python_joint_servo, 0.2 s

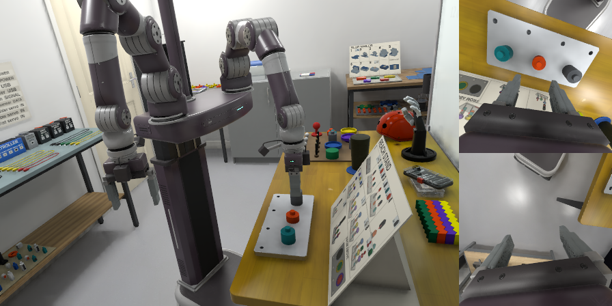R joints 66 24 19 128 -1 9 -14, 174 -444 982, 0 -1 -100, 78 62 0, 94. L joints -34 47 32 72 1 27 59, 427 -59 884, 1 -1 -100, -43 90 -2, 58. Torso joints 805. Base. Camera 837 -824 1364, -61 70 -37, 79 60 -13
right.servo_j([1.151, 0.416, 0.327, 2.232, -0.012, 0.160, -0.240])
right.gripper.move(0.094)
left.servo_j([-0.592, 0.825, 0.565, 1.262, 0.009, 0.470, 1.033])
left.gripper.move(0.058)
torso.move(0.805)
base.move(0.000, 0.000, 0.000)

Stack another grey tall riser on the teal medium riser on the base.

right.servo_j([1.152, 0.415, 0.327, 2.233, -0.013, 0.158, -0.239])
left.servo_j([-0.505, 0.736, 0.637, 1.378, 0.010, 0.381, 1.024])
